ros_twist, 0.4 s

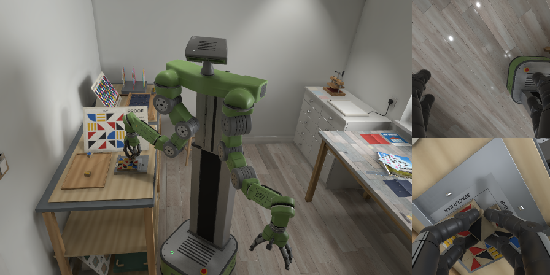R 104 -464 76, 0 -3 -100, -11 99 -3, 4, tips 19 -9 146, 18 11 146, -18 10 146, -18 -11 146. L 346 533 140, 0 0 -100, 0 -100 0, 126, tips 18 74 147, 18 -74 147, -18 -74 147, -18 74 147. Base. Camera 1140 673 1094, -74 -44 -50, -53 84 5

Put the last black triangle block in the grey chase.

right_twist: {linear: {x: -0.100, y: 0.010, z: 0.001}, angular: {x: 0.05, y: -0.02, z: -0.42}}
right_gripper: {position: 0.000}
right_thumb: {thumb_x: 0.000, thumb_y: 0.000, thumb_z: 0.000}
right_index: {index_x: 0.000, index_y: 0.000, index_z: 0.000}
right_middle: {middle_x: 0.000, middle_y: 0.000, middle_z: 0.000}
right_ring: {ring_x: 0.000, ring_y: 0.000, ring_z: 0.000}
left_twist: {linear: {x: 0.000, y: 0.000, z: 0.000}, angular: {x: 0.00, y: 0.00, z: 0.00}}
left_gripper: {position: 0.126}
left_thumb: {thumb_x: 0.000, thumb_y: 0.000, thumb_z: 0.000}
left_index: {index_x: 0.000, index_y: 0.000, index_z: 0.000}
left_middle: {middle_x: 0.000, middle_y: 0.000, middle_z: 0.000}
left_ring: {ring_x: 0.000, ring_y: 0.000, ring_z: 0.000}
cmd_vel: {linear: {x: 0.000, y: 0.000}, angular: {z: 0.000}}
